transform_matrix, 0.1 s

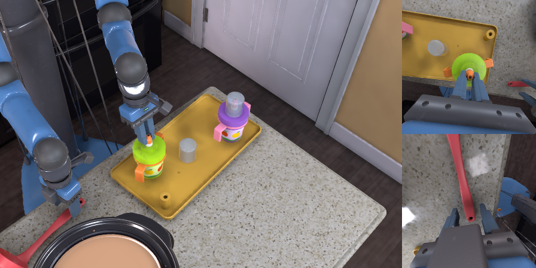R 498 -296 38, 0 0 -100, -99 -15 0, 50. L 542 -48 150, 18 0 -98, 0 -100 0, 16. Base. Camera 1183 -583 1157, -41 49 -77, 73 68 4
right matrix: 0.148 -0.989 0.003 0.498 -0.989 -0.148 0.001 -0.296 -0.001 -0.003 -1.000 0.038; gripper: 0.050
left matrix: 0.983 0.000 0.181 0.542 0.000 -1.000 -0.005 -0.048 0.181 0.005 -0.983 0.150; gripper: 0.016
base: 0.000 0.000 0.000

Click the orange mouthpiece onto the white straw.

right matrix: 0.148 -0.989 0.000 0.500 -0.989 -0.148 0.001 -0.296 -0.001 0.000 -1.000 0.037
left matrix: 0.988 -0.001 0.157 0.542 -0.001 -1.000 -0.003 -0.048 0.157 0.002 -0.988 0.146; gripper: 0.000
